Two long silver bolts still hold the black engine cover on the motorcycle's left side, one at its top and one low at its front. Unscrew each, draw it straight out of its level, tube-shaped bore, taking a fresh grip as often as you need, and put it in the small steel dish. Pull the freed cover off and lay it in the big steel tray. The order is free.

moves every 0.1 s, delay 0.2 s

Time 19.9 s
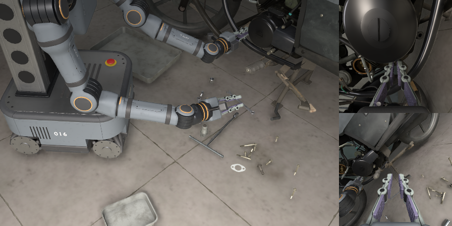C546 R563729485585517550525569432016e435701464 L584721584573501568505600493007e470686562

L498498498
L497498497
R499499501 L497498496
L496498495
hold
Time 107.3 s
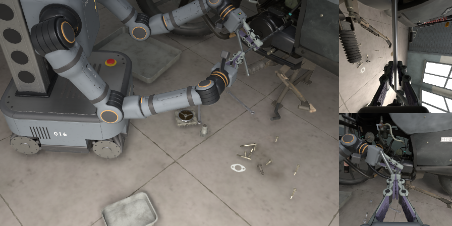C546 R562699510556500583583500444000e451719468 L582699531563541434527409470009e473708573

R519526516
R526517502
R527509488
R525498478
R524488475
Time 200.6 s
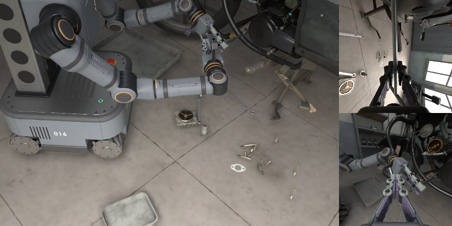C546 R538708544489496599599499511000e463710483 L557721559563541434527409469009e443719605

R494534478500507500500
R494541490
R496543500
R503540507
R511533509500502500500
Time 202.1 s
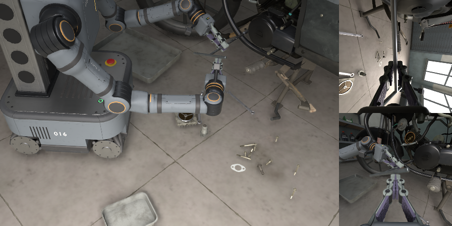C546 R549719530517498599599500483000e458714475 L557720558562540433528409471010e444719604

R477472529502483499500
R472482533502481500500
R476497518501488500500
R482514497500498500500
R486528486
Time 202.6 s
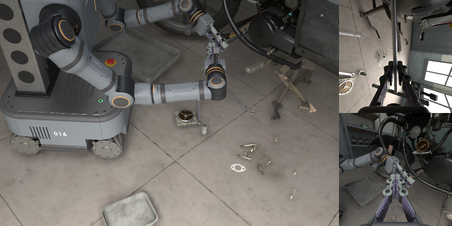C546 R542707538498497600600500502000e461712479 L557721559563541433528409470010e443719605

R486537488
R486540499501498500500
R487540508501496500500
R494535514501496500500
R502529516500497500500
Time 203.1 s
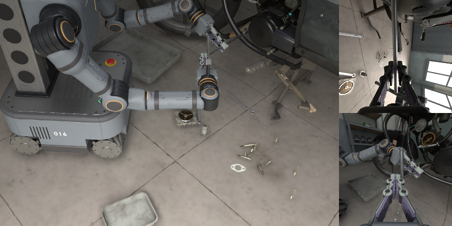C546 R536721536498497600600500502000e456716478 L557721558563541434528409469009e443719604

R508521512499499500500
R510514507499502500500
R512508498499505500500
R514504490499508500500
R518499483499510500500
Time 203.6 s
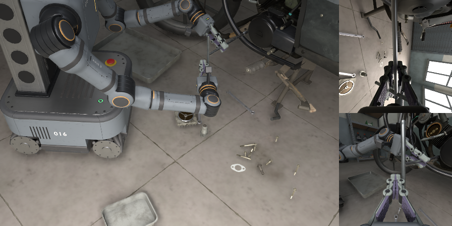C546 R537731541496496600600500504000e461712479 L557721558563541434528409469009e443719604

R521493480499512500500
R523485480499512500500
R523478480499512500500
R520470483500510500500
R516464486500508500500
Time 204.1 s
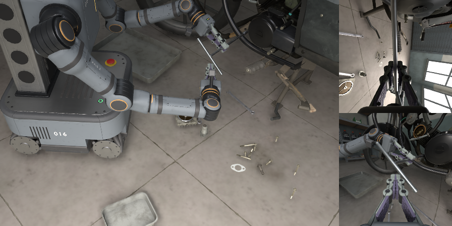C546 R545729534511498599599500489000e459714476 L557721558562540433528409471010e444719604

R508461492501503500500
R501459499501499500500
R493460509502494499500 L498500500
R485464518501489499500
R476472528501484500500
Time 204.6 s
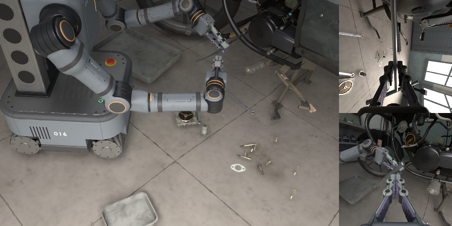C546 R549714531515498599599500485000e459714475 L557721559563541433528409471010e444719604

R472481533501481500500
R477489527501485500500
hold
hold
hold
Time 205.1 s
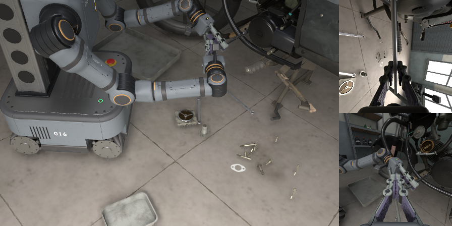C546 R540707541495497600600500505000e462711481 L557721559563541434527409469010e443719605

R499499500
R499500498 L500498499
R496508489500503500500
R494518479500505500500
R490530479500505500500
R487537487
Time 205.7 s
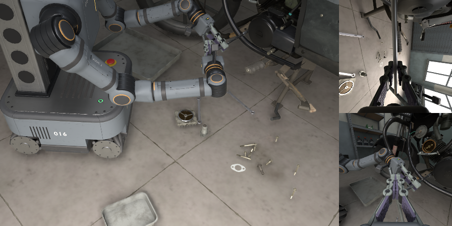C546 R539709539497497600600500503000e460713480 L557721558563541434528409470009e443719604

R486540500501499500500
R487540508501496500500
R495535514
R502529515499497500500
R508520512499500500500
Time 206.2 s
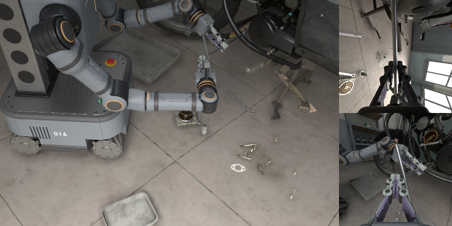C546 R534726538496496600600500504000e456715479 L557721559563541434528409470009e443719604

R510514507499502500500
R512508498499505500500
R515504490499508500500
R517498483499510500500
R519492480500511500500
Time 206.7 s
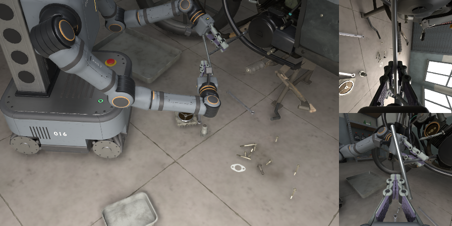C546 R538732540498496600600500502000e461712479 L557721558563541434528409470009e443719604

R521484479500511499500
R522477480500511499500
R519471483500510500500
R515466486500507500500
R508462492500503500500
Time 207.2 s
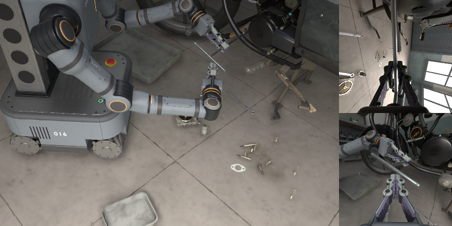C546 R546727533513497599599499487000e459714476 L557721558563540433528409471010e444719604

R501459499501499500500
R493460510501494500500
R485464519501489500500
R477472529501484499500
R472482533502481500500
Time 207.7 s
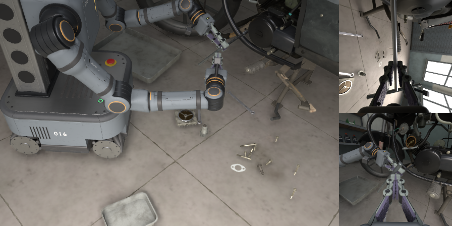C546 R547711532512498599599500488000e459714476 L557720559563541434528409471010e444719604

R475497518502488500500
R482513497501497500500 L499500499
R485528486 L501500499
R486537488
R486540500500498500500 L500498500
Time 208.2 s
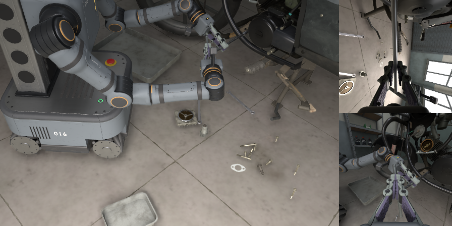C546 R539710537498497600600500502000e460713480 L557721559563541434528409469009e443719605

R487540508500496500500
R494535514500496500500
R502529515
R508521512500500500500
R510514507500502500500
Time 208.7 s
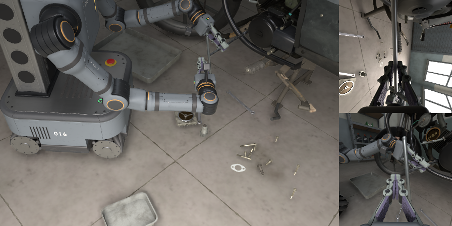C546 R534727539495496600600500505000e456715479 L557721559563541434528409470009e444719604

R512508498499505500500
R515503490499508500500
R517498483499510500500
R520493481499512500500 L500498500
R521485480499512500500
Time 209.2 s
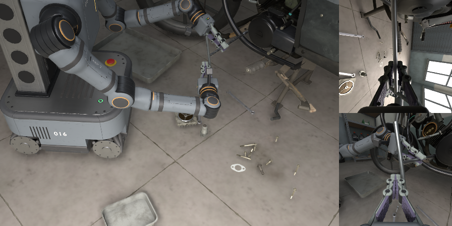C546 R539732539500497600600500500000e461712479 L557721559563541434527409470010e444719604

R522478480500511500500
R520470483500509499500
R516464486500507499500
R508460492501503499500
R501459499501499500500
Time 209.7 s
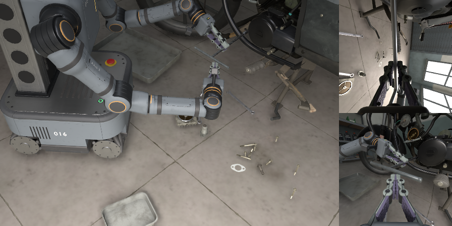C546 R548725531515498599599500485000e459714475 L558720558563540433528408471010e444719604

R493461509501494500500
R485464519501489500500
R476473529502484500500
R472480535502481500500
R478488528502485500500
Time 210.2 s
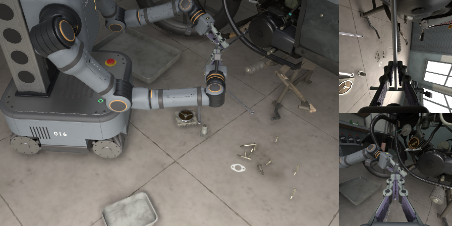C546 R546710533509498600600500491000e459714476 L557720559563540433528408471010e444719605

R487493517
hold
hold
hold
R500499495499501502500
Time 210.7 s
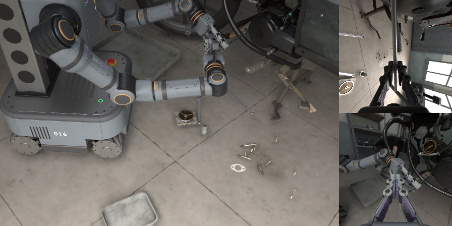C546 R540706541494497600600500506000e462711481 L557721559563541434528409470010e444719605

R502500487499501505500
R504501479498503509500
R505502475497504512500
R506505479496505516500
R506508484496506518500
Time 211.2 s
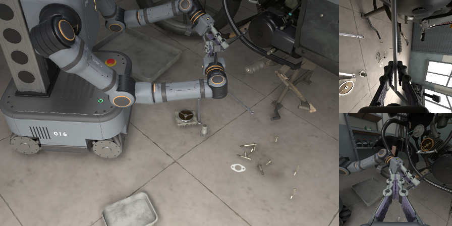C546 R541707537496498600600507504000e462711479 L557721559563541434528409469010e443719604

R506511490495506520500
R506512493495506521530
R507512495495506521500 L499498499
R506512495495507521500 L498498498
R506512495495507521500 L497498497
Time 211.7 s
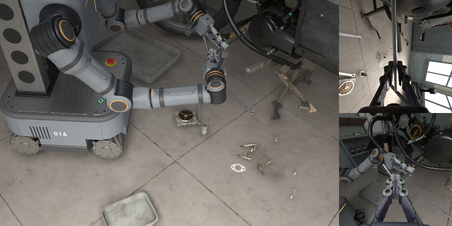C546 R544711531505506600593537493000e460713475 L557721559563541434528409470010e443719604

R506512495495507521500 L496498496
R506512495495506520500 L495498496
R506512495494506520500 L494498495
R506512495494506520500 L494498495
R506511495495507520500 L495498495
